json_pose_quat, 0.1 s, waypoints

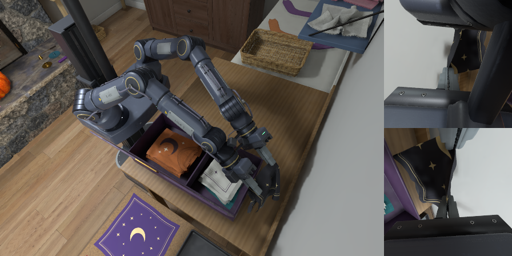R 815 -157 187, 81 -14 -57, 57 0 82, 3. L 813 -48 209, 80 -23 -56, -57 0 -82, 2. Base. Camera 842 -447 936, -39 43 -82, 83 55 -10
{"right": {"position": [0.815, -0.157, 0.187], "rotation": [0.371, 0.650, 0.601, 0.281], "gripper": 0.003}, "left": {"position": [0.813, -0.048, 0.209], "rotation": [0.253, -0.585, 0.661, -0.395], "gripper": 0.002}, "base": [0.000, 0.000, 0.000]}

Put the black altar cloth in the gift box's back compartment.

{"right": {"position": [0.808, -0.156, 0.177], "rotation": [0.359, 0.656, 0.607, 0.269], "gripper": 0.001}, "left": {"position": [0.807, -0.047, 0.199], "rotation": [0.253, -0.585, 0.659, -0.400]}}
